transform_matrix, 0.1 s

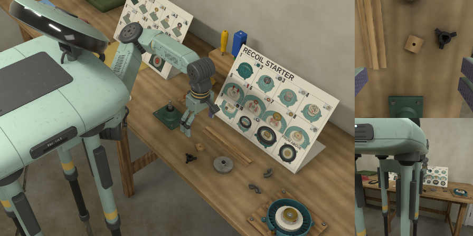R 502 -148 118, 1 -1 -100, -100 1 -1, 112. Base. Camera -210 -851 1163, 46 53 -71, 76 -65 0
matrix: -0.008 -1.000 0.006 0.502 -1.000 0.008 -0.007 -0.148 0.007 -0.006 -1.000 0.118; gripper: 0.112
base: 0.000 0.000 0.000

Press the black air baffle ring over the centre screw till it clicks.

matrix: -0.008 -1.000 0.003 0.510 -1.000 0.008 0.002 -0.088 -0.002 -0.003 -1.000 0.118
